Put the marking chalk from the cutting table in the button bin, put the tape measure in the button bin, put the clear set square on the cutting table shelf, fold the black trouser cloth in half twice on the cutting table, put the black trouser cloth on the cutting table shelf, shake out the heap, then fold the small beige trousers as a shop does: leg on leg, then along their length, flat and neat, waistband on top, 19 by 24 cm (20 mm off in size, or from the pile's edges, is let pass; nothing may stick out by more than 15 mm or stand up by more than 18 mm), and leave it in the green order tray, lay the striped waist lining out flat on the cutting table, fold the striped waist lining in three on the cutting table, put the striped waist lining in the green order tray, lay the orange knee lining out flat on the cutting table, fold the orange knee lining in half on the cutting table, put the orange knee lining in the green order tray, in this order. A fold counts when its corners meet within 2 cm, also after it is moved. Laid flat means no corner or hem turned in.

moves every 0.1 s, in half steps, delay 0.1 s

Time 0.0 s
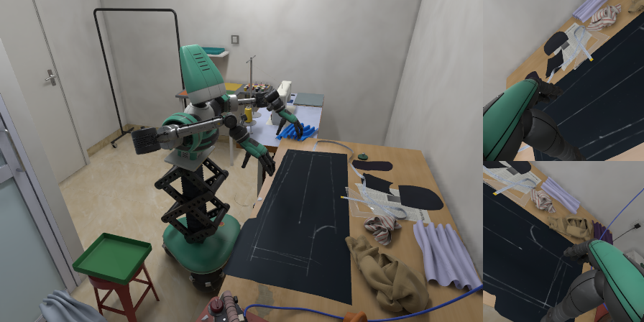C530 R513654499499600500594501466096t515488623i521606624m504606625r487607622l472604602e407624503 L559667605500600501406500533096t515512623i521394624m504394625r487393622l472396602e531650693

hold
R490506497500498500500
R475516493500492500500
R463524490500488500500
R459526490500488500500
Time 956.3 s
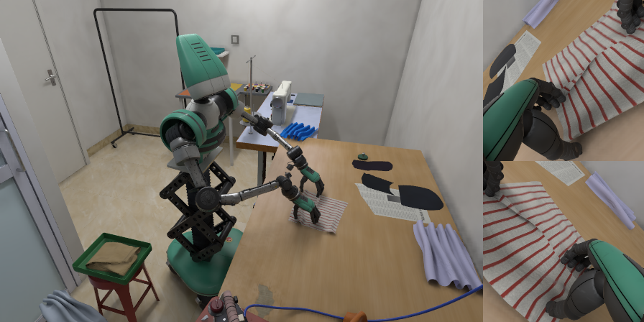C530 R568728510501600500599499485069t515505625i521589626m504590626r488590621l473586610e463683488 L585727559501600499414502551068t515496624i521411625m504414625r487410622l473410609e529675650

R508502497m500500499 L508504499
R508502497t499500500 L508504499500500504500m499496500
R508500497500500502500t500505501 L506504497m499495500
R508500497t500508501 L506506497m499494500
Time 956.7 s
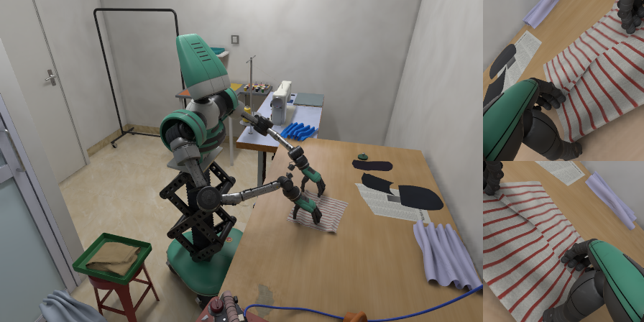C530 R570728510501600500599499485078t515496624i521589626m504589625r488590621l473588609e464683489 L587726559501600499414501551068t515496624i521411625m504415626r487410622l473410609e529675649

R508500499t500508501 L508506497
R506500499t500505500 Lm500495501
Rt500504500
Lm500496501
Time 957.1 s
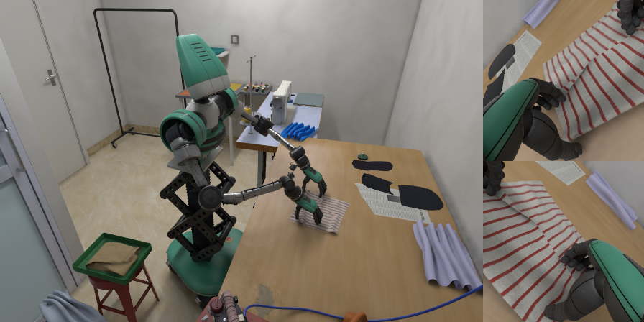C530 R571728509500600500599500485071t515503625i521589626m504589625r488590621l473589609e465682489 L588727558500600499414501551070t515496624i521411625m503412625r487410622l473410609e530675648

L500504502502500502500
Lm500496500
hold
hold
Rt500501500 L500500500m501498501
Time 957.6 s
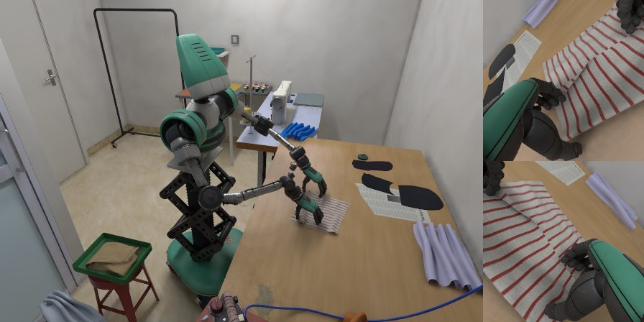C530 R571728509500600500599500485070t515505624i521589626m504589625r488590621l473589609e465682489 L588726558500600500414500551071t515496624i521411625m504409625r487410622l473410609e530674648

L500496500
hold
Rt500501500 Lm500501500
Lm500502499
Lm499503499
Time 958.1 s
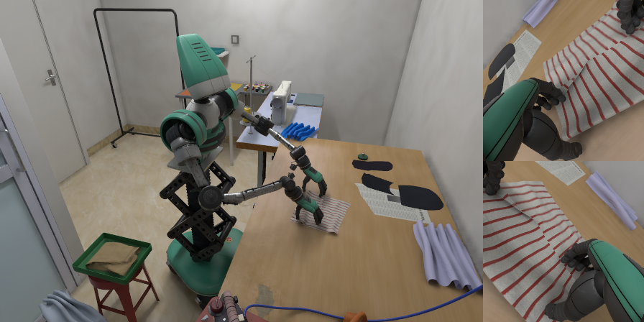C530 R571728509499600500599501485070t515504624i521589626m504589625r488590621l473589609e465682489 L588726558500600500414500551071t515496624i521411625m504408626r487410622l473410609e530674648

hold
L502500500
Rt499500500 L506500497
L512498495
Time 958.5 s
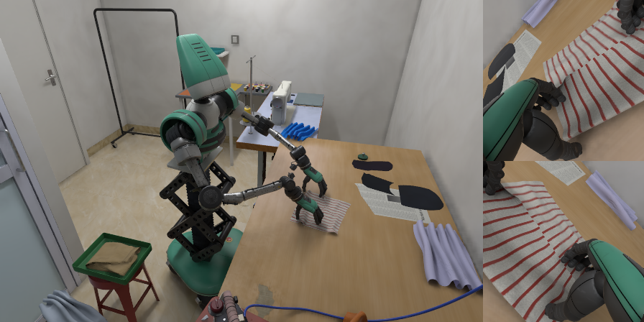C530 R571728509500600500599500485070t515504624i521589626m504589625r488590621l473589609e465682489 L588726558500600500414500551070t515496624i521411625m504410625r487410622l473410609e530674648

L515498490
L519500488
L521500488
Rt500501500 L523500490
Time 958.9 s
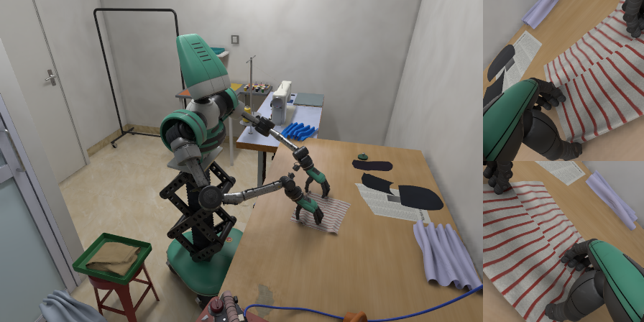C530 R571728509500600500599500485070t515504624i521589626m504589625r488590621l473589609e465682489 L592726556499600500414499551070t515496624i521411625m504410625r487410622l473410609e531674645

L523500488
Rt500500499 L521500488
Rt500500499 L515498490
Rt501500500 L512498495
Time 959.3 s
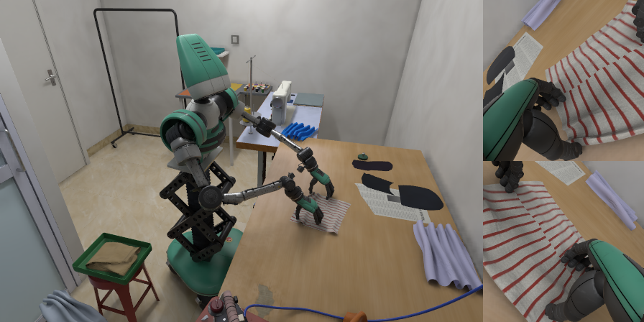C530 R571728509500600500599500485070t515504624i521589626m504589625r488590621l473589609e465682489 L596726554499600500414499551070t515496624i521411625m504410625r487410622l473410609e532673640

Rt500500501
Rm500500501
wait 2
R500494500 L496492502
R498484498 L490484505
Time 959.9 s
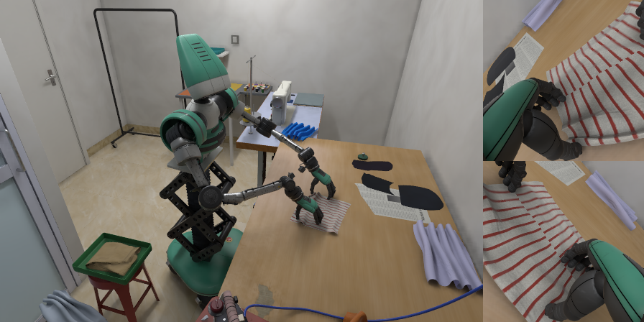C530 R571728509500600500599500485070t515504625i521589626m504589625r488590621l473589609e465682489 L597726553500600500414500551070t515496624i521411625m504410625r487410622l473410609e532672639

R498470496500502498500 L487472509500500498500
R496464496500504498500 L485464512
R493458493500506496500 L489458513498500496500
R491458487499510494500 L493458513496502496500e505486528
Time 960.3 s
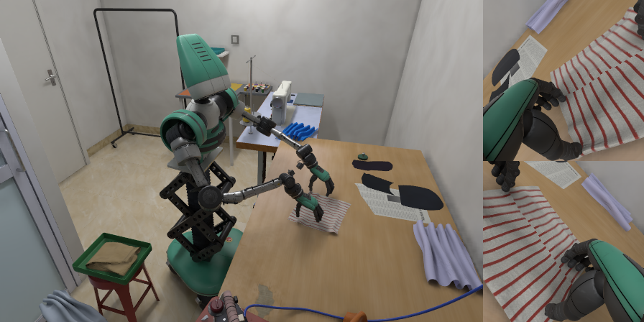C530 R571723509501600500599499483071t515504625i521589626m504589626r488590621l473589609e465681488 L595721555501600500414501551070t515496624i521411625m504410625r487410622l473410609e532672643

R490458485499512494500 L495458513497502494500
R491460487497512494500 L497458512497502494500
R491466489498508496500 L497466510498502496500
R493476493500506496500 L499476508
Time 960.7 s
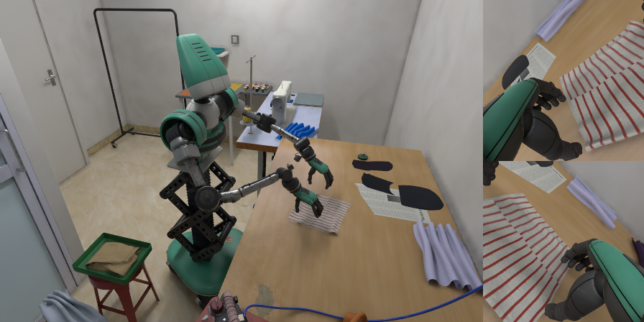C530 R569715506504600499597495477071t515504625i521589626m504589626r488590621l473589609e463680486 L594713557504600498415505552070t515496624i521411625m504410625r487410622l473410609e533669648

R498486496 L498488502
L500496500500500500500
hold
hold
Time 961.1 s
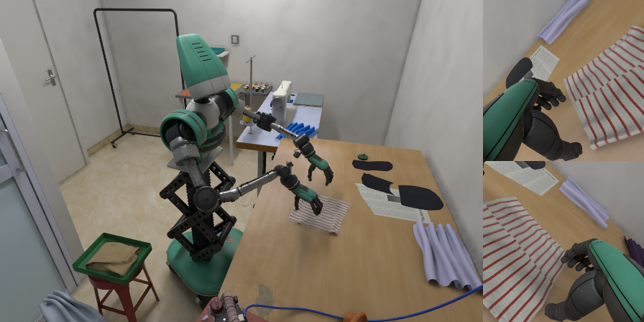C530 R568711505507600498596493473071t515504625i521589626m504589626r488590621l473589609e462680485 L594709558506600497415507552070t515496624i521411625m504410625r487410622l473410609e533669650

L502504496t500503500i500497500m500498500r500498500l500496499
L505508489t500507500i500493500m500493500r500493500l500493497
L510514483500500502500
L514520476502500504500
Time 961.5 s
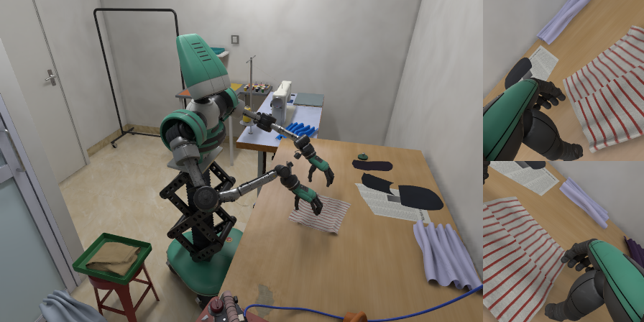C530 R568711505507600498596493473071t515504625i521589626m504589626r488590621l473589609e462680485 L595710557505600497415506552079t515500624i521406625m504406625r487406622l473405607e533669649

L515522474502500504500
L513520472502500502500
L513522474502500502500
L511522475502500504500
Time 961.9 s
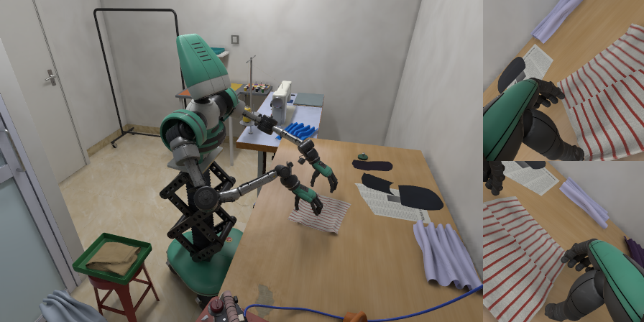C530 R568711505507600498596493473071t515504625i521589626m504589626r488590621l473589609e462680485 L598715552503600499415503553084t515503624i521404625m504403625r487403622l472403606e534669641

L510524481
L509528487
L505534491
L503534494
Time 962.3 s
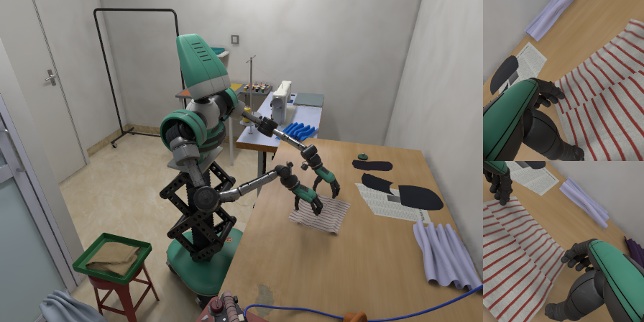C530 R568711505507600498596493473071t515504625i521589626m504589626r488590621l473589609e462680485 L600720548501600500415501553084t515503624i521404625m504403625r487403622l472403606e534669634

L502528496
L502520498
L500510498
hold
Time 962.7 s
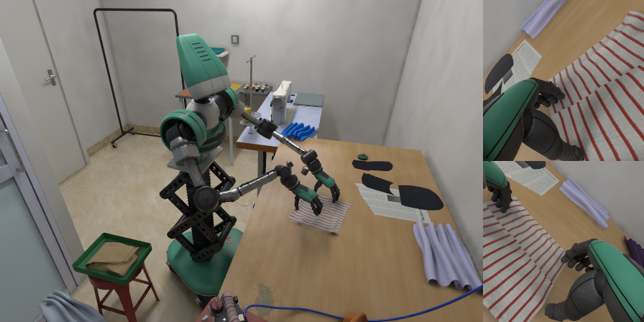C530 R568711505507600498596493473071t515504625i521589626m504589626r488590621l473589609e462680485 L600726547501600499415501552084t515503624i521404625m504403625r487403622l472403606e533671632

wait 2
L500502500
L500504500
L500506500
L498506500
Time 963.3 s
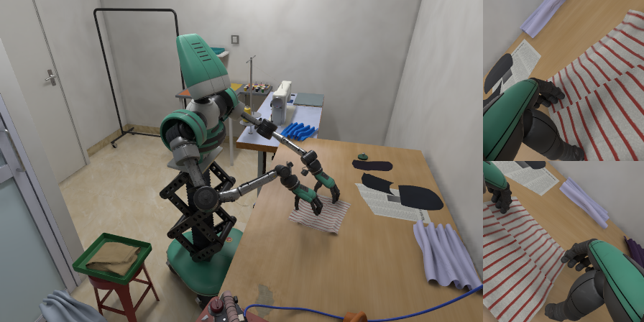C530 R568711505507600498596493473071t515504625i521589626m504589626r488590621l473589609e462680485 L600727547501600499415501553084t515503624i521404625m504403625r487403622l472403606e533671631

L498506502
hold
L500506502
hold
Lt501502500i500497500m501498500r500498500l500498499
L496506502t501509499i500495500m501491500r500492500l499494497
L494506505t501512498i500494500m501487500r500491500l499493496
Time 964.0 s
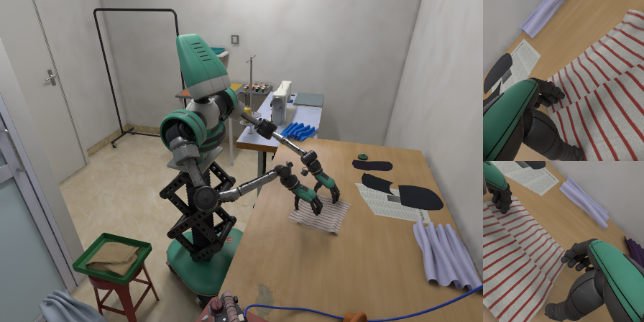C530 R568711505507600498596493473071t515504625i521589626m504589626r488590621l473589609e462680485 L600727547501600499415501553086t515504624i521402625m504402625r487402622l472402605e533671631

L493506507t501511497i500495499m500488500
L493506507t501508497i500496499m500490500
L494504505r500499500
L494504505t500502499
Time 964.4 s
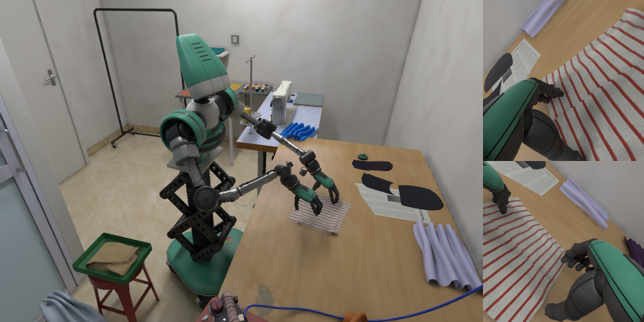C530 R568711505507600498596493473071t515504625i521589626m504589626r488590621l473589609e462680485 L599727548502600499415502553096t516516622i521397625m505389625r487394622l471396602e532672633

Lt499497501m499501500
L498502502t499496502m499503500
Lt499496502m499504500
Lt499496502m500505501
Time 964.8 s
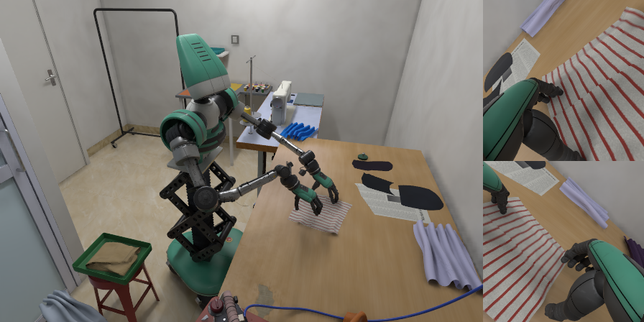C530 R568711505507600498596493473071t515504625i521589626m504589626r488590621l473589609e462680485 L598727548502600499415502553096t516515622i521394624m504388625r487393622l471395602e532673634

Lt499496502m500505501
Lm500505501
Lt500496501m500505500
hold
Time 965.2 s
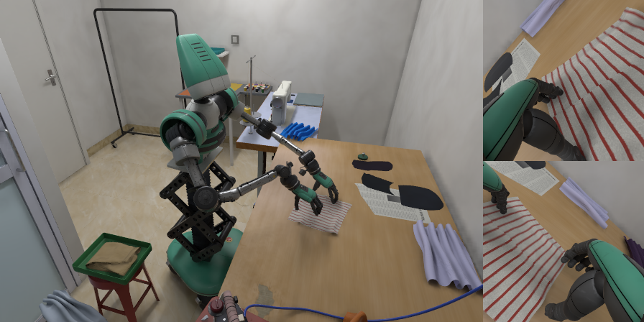C530 R568711505507600498596493473071t515504625i521589626m504589626r488590621l473589609e462680485 L598727548501600499415502553096t515513623i521394624m504392625r487393622l471395602e532672634

Lm500504500
Lm500503501
R502500500t500503500i500497500m500496500r500496500l500498500 L500500502t500492502i500504501m500506501r500504500l501503502
R506500497t500508500i500492500m500491500r500490500l500492500 L500490502t500487502i500509501m500511501r500509500l501507504
R511500493t500511500i500489500m500488500r500488500l499491500 L502478500500502500500t500486501i500512501m500512500r500511500l501508505e509488507
R520502484500502500500t500510500i500489500m500489500r500490500l499493499e514492499 L508462499498506498500i500512500m500511500r500511500
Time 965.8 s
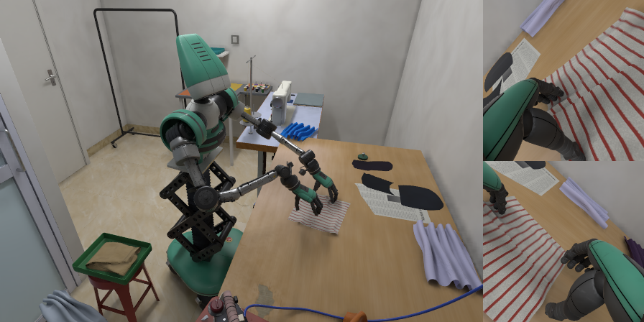C530 R568711505507600498596493473068t515505625i521588626m504588626r488588621l473587610e462680485 L598727548501600499415501553096t515509624i521397625m504397625r487396622l472397603e532672634

R525504473500506498500t500503500i500496500m500494500r500495500l499499499e516490500 L514454501498510496500i500511500m500512500r500511500l500507503
R526508465500508498500t500503500i500496500r500497500l500498500 L518450500495514494500i500511500m500512500r500511500l500509503
R524508461500508498500t500503500 L520452500495514492500t500499498i500504500m500505500r500511500l500511502
R519508468500506498500t500501500i500498500m500499500 L518464500495512494500t500493500i500504500m500505500r500505500l500504500
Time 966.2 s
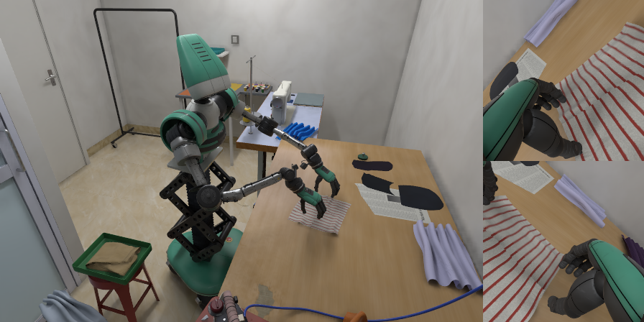C530 R574712499507600498595493470047t515515625i521577626m504576626r488576621l472579609e465678485 L601717548504600497419505558066t515496625i521414626m504415626r487412622l473410609e535669636

R514504476498506498500t500507499i500495499m500498499 L514476501496510496500t500497500i500501500m500501500r500504500l499502499
Rt500502500i500499500m500500499 L506488501t500487499i500508499m500505499l499499498
R502500498i500501500 Lt500499500i500503500m500501500l499495498
Ri500502500m500501500 Lt500499500i500501500m500501500l500499499
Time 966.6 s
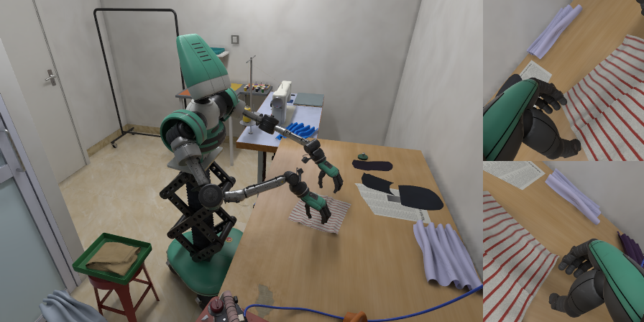C530 R577713494508600497594491466039t515520624i521573625m504574625r488576621l472577610e467678486 L604712548507600494423509564056t515490624i521419625m504419625r487418622l473418610e536667638

Rt500499500 Lt500501500
L500500500
hold
Lt500499500 B503500500
B511500499
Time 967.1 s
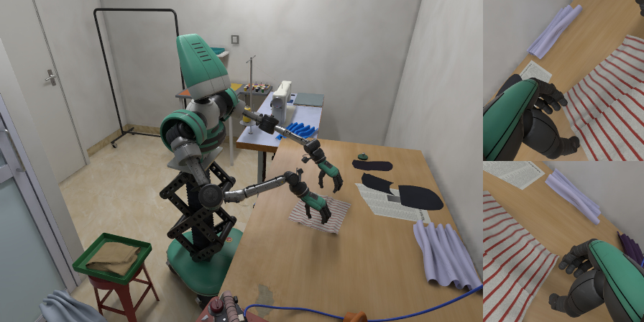C530 R577713494508600497594491466042t515518625i521575625m504575625r488576621l472577610e467678486 L604712548506600494423509564052t515487624i521420625m504420625r487419622l473417609e536667638

B520500497
B526500496
B527500497
B524500498
